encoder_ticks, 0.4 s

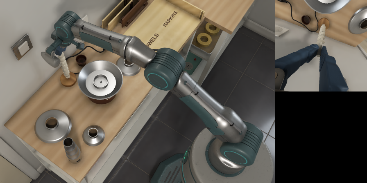R joints -1 53 47 0 58 1, 849 19 266, 37 0 -93, -2 100 0, 10. Torso joints 244. Base. Camera 242 504 1329, 19 -42 -89, -86 -51 6
2031,2646,2587,2043,2709,2056,10,244,0,0,2048

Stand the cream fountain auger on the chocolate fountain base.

2033,2571,2596,2041,2775,2060,0,244,0,0,2048
